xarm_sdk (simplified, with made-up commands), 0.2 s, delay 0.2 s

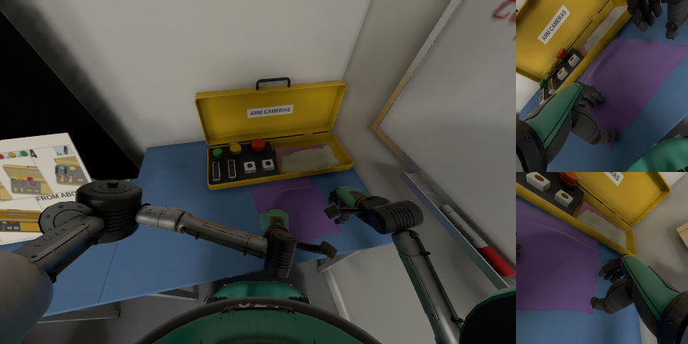R 359 -240 819, 0 0 -100, 100 -5 0, 46, tips 15 17 125, 21 78 125, 4 77 125, -13 78 122, -27 80 109. L 307 -61 776, 1 1 -100, -100 7 -1, 63, tips 15 -8 124, 21 -86 126, 4 -85 126, -13 -86 122, -28 -88 109. Base. Head 0 46. Camera 123 0 1314, 62 0 -78, 0 -100 0
right.set_servo_cartesian([358.6, -240.4, 819.0, -179.7, -0.1, 87.0])
right.set_gripper_position(405)
right.move_thumb(15.0, 16.7, 124.7)
right.move_index(20.8, 77.5, 125.4)
right.move_middle(4.0, 77.2, 125.2)
right.move_ring(-12.6, 78.3, 121.5)
right.move_little(-27.4, 79.6, 109.3)
left.set_servo_cartesian([307.4, -61.4, 775.7, -179.6, 0.5, -94.0])
left.set_gripper_position(555)
left.move_thumb(15.0, -8.0, 124.3)
left.move_index(21.0, -85.9, 125.6)
left.move_middle(3.7, -85.3, 125.6)
left.move_ring(-12.6, -85.9, 121.6)
left.move_little(-27.7, -88.1, 109.4)
base.move(0.0, 0.0, 0.0)
head.move(0.0, 45.9)

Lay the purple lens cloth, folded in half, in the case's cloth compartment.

right.move_thumb(15.0, 16.9, 124.7)
right.move_index(20.8, 77.1, 125.4)
right.move_middle(4.0, 77.0, 125.2)
right.move_ring(-12.6, 78.1, 121.5)
right.move_little(-27.3, 79.9, 109.3)
left.set_servo_cartesian([308.3, -61.8, 767.3, -179.6, 0.5, -94.0])
left.move_thumb(15.2, -8.1, 124.3)
left.move_middle(3.8, -86.1, 125.6)
left.move_ring(-12.7, -85.7, 121.4)
left.move_little(-28.2, -88.0, 109.5)
